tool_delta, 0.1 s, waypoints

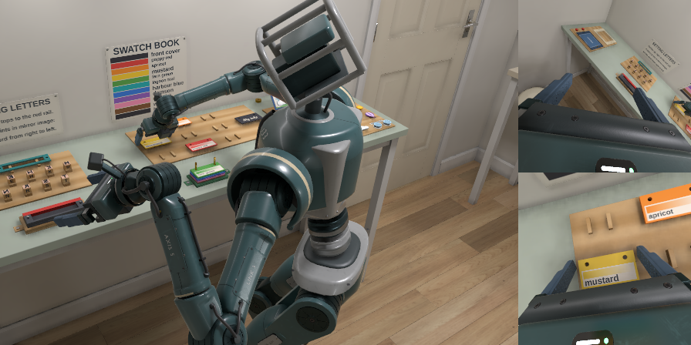R -305 906 1581, -33 82 48, 81 -1 58, 110. L -310 619 822, -82 48 32, 27 -17 95, 110. Base. Camera 934, 4 54 84, 100 -7 0

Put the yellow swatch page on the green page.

R500499499500500500476 L500500500 B500501500
